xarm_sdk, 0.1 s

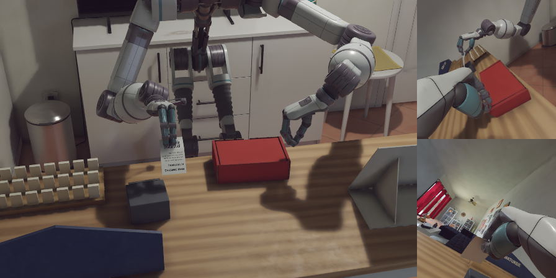R 828 -254 979, 82 2 -57, 58 0 82, 0, tips 21 49 152, 29 64 154, 6 66 153. L 806 154 923, 0 -5 -100, 6 100 -5, 0, tips 21 -52 152, 31 -66 155, 6 -63 154. Base. Camera 2258 -397 1902, -83 15 -54, 18 98 0
right.set_servo_cartesian([828.3, -254.5, 978.6, 125.1, -0.6, 90.7])
right.set_gripper_position(0)
right.move_thumb(21.3, 48.5, 151.9)
right.move_index(29.5, 63.5, 153.7)
right.move_middle(6.1, 65.8, 153.3)
left.set_servo_cartesian([806.5, 154.0, 922.9, -176.9, 0.4, 176.5])
left.set_gripper_position(0)
left.move_thumb(20.8, -51.8, 152.3)
left.move_index(30.6, -66.0, 154.7)
left.move_middle(5.8, -63.2, 154.1)
base.move(0.0, 0.0, 0.0)

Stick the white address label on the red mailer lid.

right.set_servo_cartesian([804.9, -192.4, 977.9, 125.1, -0.6, 89.3])
right.move_thumb(22.4, 57.5, 149.0)
right.move_index(28.9, 55.4, 150.2)
right.move_middle(6.3, 63.5, 152.2)
left.set_servo_cartesian([806.3, 154.0, 923.1, -176.9, 0.5, 176.5])
left.move_thumb(21.6, -54.3, 151.5)
left.move_index(30.4, -64.3, 154.6)
left.move_middle(5.6, -63.5, 154.9)
base.move(-0.1, 0.0, 0.0)
